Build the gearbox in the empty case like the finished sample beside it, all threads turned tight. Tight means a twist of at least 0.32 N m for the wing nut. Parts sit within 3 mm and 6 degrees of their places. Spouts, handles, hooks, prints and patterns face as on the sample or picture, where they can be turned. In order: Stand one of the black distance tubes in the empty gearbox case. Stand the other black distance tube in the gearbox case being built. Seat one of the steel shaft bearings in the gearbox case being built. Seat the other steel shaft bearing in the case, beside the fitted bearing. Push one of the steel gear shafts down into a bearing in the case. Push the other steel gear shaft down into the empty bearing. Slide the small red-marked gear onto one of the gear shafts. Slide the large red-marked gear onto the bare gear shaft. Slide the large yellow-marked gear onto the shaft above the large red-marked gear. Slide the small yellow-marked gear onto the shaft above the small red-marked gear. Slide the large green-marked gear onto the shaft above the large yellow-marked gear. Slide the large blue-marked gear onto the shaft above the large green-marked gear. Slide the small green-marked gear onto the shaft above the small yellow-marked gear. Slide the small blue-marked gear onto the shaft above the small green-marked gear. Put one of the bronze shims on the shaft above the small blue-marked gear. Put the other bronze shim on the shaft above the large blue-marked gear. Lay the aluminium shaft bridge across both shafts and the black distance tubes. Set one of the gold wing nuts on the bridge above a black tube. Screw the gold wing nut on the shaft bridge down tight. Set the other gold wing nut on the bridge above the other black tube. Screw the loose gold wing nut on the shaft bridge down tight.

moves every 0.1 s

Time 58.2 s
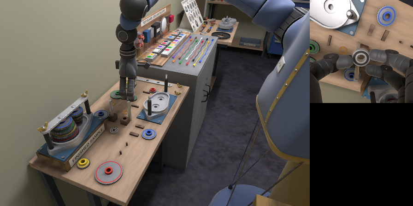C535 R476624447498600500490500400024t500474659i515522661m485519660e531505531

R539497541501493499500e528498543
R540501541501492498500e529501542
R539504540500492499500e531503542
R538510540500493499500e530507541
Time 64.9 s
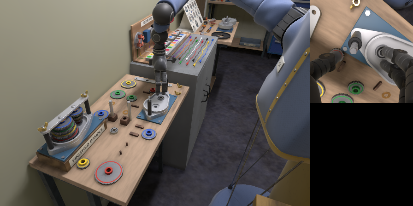C535 R506642494500600498513498401079t500449676i515550680m485550680e564517576

R484468475502496500500
R477468468501495500500t500504498i500496497m500497498
R473471463500493500500t500510491i500488486m500489487
R472473462500493500500t500512485i500487484m500488485e475483467
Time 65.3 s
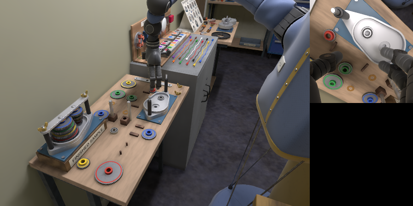C535 R497629481500600499520500402067t500454673i515543674m485544675e555509565

R471476461500493500500t500512485i500489486m500489485e474483464
R470478459500492500500t500508495i500501501m500501501e474486463
R470481458500492500500t500507501i500497502m500496502e473491462
R469484458500492501500t500495503i500497497m500497497e474493461
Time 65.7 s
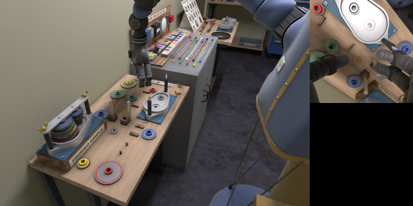C535 R484620465501600500531500405046t500468662i515535665m485536666e544501548

R468488458500492501500t500497497i500498495m500498494e474495460
R469492457500492501500t500499496i500499497m500500496e474498459
R468498456500492501500t500501498i500499499e473502458
R469505457500493501500t500507497i500493497m500495497e473506457
